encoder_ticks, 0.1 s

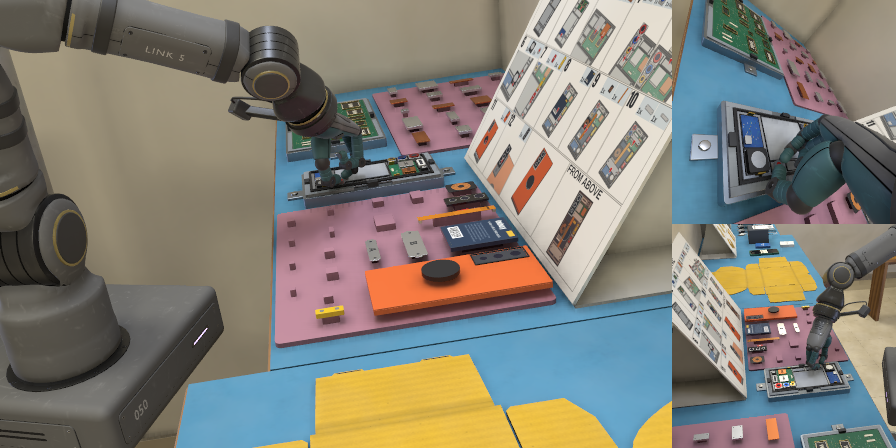R joints -95 -12 -68 120 23 38 -54, 371 227 19, -4 4 -100, 42 91 2, 0, tips 15 30 90, 15 48 91, 5 37 58. Torso joints 367. Base. Camera 667 -633 352, -32 86 -39, 95 28 -14
962,1907,1279,3419,2311,2477,1432,0,15,30,90,15,48,91,5,37,58,367,0,0,2048

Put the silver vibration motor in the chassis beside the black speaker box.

954,1911,1269,3421,2320,2474,1423,0,15,31,89,16,47,90,5,37,58,367,0,0,2048
